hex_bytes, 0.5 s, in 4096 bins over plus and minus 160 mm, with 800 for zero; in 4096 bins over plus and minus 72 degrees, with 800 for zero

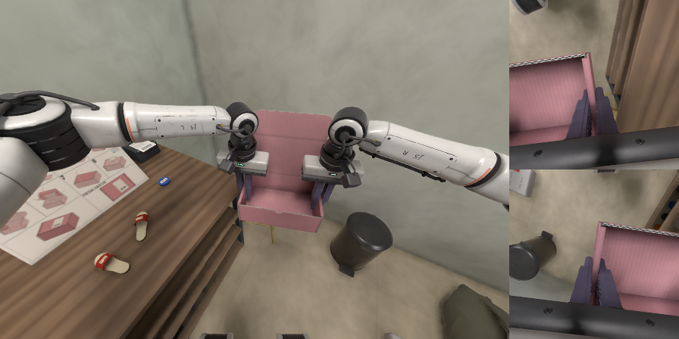R 185 423 300, 2 100 0, -98 1 19, 8. L -30 430 341, 0 100 1, -98 0 19, 8. Base. Head 0 43. Camera 1206, 0 68 73, 100 0 0

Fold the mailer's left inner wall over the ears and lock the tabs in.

7FF8008008058067F0F21800800800800800800F1A8018009C3800800
